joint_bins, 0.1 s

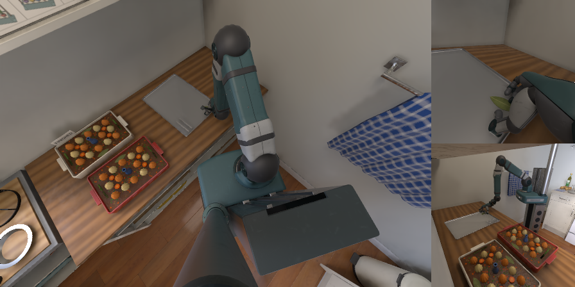R joints -4 53 128 -48 46, 542 72 1, 27 45 -85, 86 -51 0, 25, tips 18 19 106, 17 74 107, 7 43 75. Torso joints 644. Base. Camera -7 159 790, 35 -9 -93, -25 -97 0

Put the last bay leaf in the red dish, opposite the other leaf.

128 128 128 128 128 51 128 128 128 128 128 128 128 128 128 128 128 128 128
